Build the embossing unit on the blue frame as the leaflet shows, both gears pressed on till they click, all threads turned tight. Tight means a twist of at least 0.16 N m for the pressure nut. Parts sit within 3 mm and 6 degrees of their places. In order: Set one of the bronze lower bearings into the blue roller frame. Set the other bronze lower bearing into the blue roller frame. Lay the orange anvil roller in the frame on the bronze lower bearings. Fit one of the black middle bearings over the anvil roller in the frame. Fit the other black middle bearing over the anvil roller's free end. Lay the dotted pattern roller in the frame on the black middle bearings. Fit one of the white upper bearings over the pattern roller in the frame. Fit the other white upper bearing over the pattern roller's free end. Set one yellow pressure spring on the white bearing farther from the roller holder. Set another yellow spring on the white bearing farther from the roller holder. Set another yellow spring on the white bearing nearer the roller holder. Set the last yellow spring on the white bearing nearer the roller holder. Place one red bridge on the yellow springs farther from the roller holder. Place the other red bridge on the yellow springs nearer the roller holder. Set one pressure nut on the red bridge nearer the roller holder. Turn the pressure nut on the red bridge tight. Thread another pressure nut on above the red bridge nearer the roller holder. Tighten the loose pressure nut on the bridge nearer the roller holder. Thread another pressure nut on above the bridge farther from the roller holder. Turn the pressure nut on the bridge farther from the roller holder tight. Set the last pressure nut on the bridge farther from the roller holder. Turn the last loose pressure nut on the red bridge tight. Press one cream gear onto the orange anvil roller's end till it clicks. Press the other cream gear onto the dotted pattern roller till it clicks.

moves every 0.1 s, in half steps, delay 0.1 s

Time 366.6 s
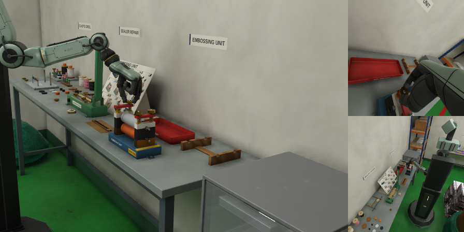C515 R456590634500600501596500473011t518534648i521574649m509554576r487551567e342546627

R503500503500568500500
R503500503500570500500
R503500503499574502500
R503500503499578502500
R505500504500580500500
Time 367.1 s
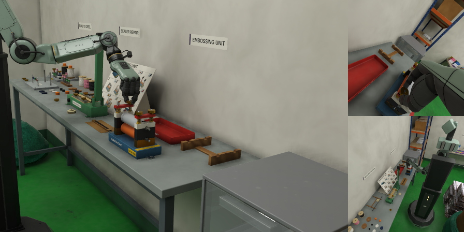C515 R456590634500600500561500420010t518535648i521574649m509554576r487551567e351542634

R505500504500580500500
R502498505499580502500t511537485
R505498504499574502500
R505500504499568502500
R503498503500556500500t506522493i504478492
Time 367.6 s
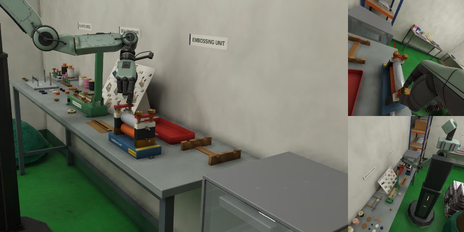C515 R456590634500600500491500400010t518536648i521575649m509554576r487551567e372528641

R503498503502530501500t502504499i501496499
Rt501499500i499500500
Ri499500500
Rt501499500
R497500501t501499500i500499499
